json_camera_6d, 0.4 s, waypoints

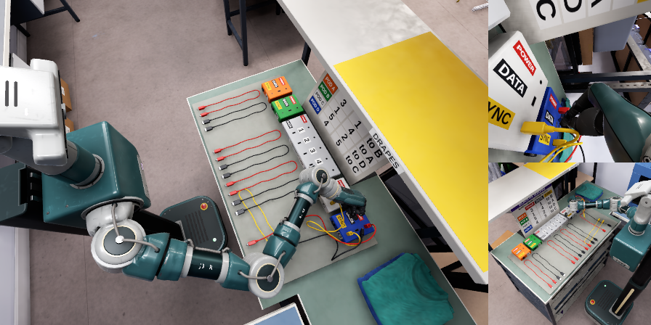R 377 185 788, 30 87 38, 95 -27 -14, 0, tips 8 51 122, 19 41 122, 6 46 64, -10 43 56, -22 42 51. Base. Camera 1723, -5 -38 -92
{"arm": {"position": [0.377, 0.185, 0.788], "rotation": [0.018, -0.404, 0.915, 0.953, -0.270, -0.138], "gripper": 0.000, "thumb": [0.008, 0.051, 0.122], "index": [0.019, 0.041, 0.122], "middle": [0.006, 0.046, 0.064], "ring": [-0.010, 0.043, 0.056], "little": [-0.022, 0.042, 0.051]}, "base": [0.000, 0.000, 0.000]}

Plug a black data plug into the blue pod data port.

{"arm": {"position": [0.375, 0.170, 0.748], "rotation": [0.089, -0.547, 0.832, 0.977, -0.115, -0.181], "gripper": 0.000, "thumb": [0.015, 0.038, 0.124], "index": [0.017, 0.056, 0.126], "middle": [0.006, 0.042, 0.071], "ring": [-0.010, 0.041, 0.064], "little": [-0.021, 0.039, 0.057]}, "base": [0.000, 0.000, -0.001]}
